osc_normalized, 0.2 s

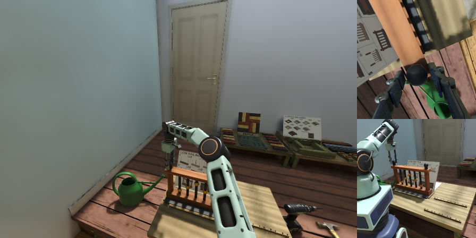R 677 105 499, 0 0 -100, -84 55 0, 50. Base. Camera 12 124 1066, 93 -11 -34, -12 -99 0

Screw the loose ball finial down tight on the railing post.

[0.000, 0.000, 0.000, 0.002, 0.000, 0.667, 0.27, 0.000, 0.000, 0.000]
